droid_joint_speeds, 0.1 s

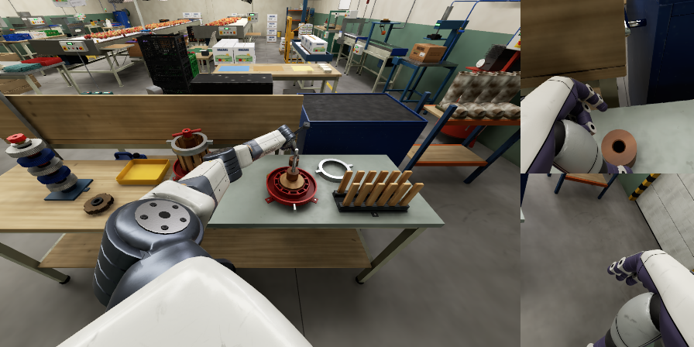R joints 112 67 -60 90 -96 106 -159, 491 -426 548, 0 0 -100, 100 0 0, 96, tips 15 -12 123, 21 106 124, 4 106 125, -13 107 122, -28 104 102. L joints 56 44 -49 46 36 -46 81, 743 542 91, 42 -21 -88, -43 -90 1, 50, tips 15 -3 125, 15 -91 125, 6 -43 74, -10 -40 66, -21 -39 59. Torso joints 730. Head 50 43. Camera 105 63 647, 48 56 -68, 76 -65 0

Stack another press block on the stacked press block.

[-0.01, -0.01, -0.01, -0.02, -0.01, -0.01, -0.01, 0.00, 0.000, 0.000, 0.000, 0.000, 0.000, 0.000, 0.000, 0.000, 0.000, 0.000, 0.000, 0.000, 0.000, 0.000, 0.000, 0.01, -0.15, 0.00, -0.29, -0.02, 0.17, -0.07, 0.48, 0.000, 0.000, 0.000, 0.000, 0.000, 0.000, 0.000, 0.000, 0.000, 0.000, 0.000, 0.000, 0.000, 0.000, 0.000, 0.000, 0.00, 0.00]
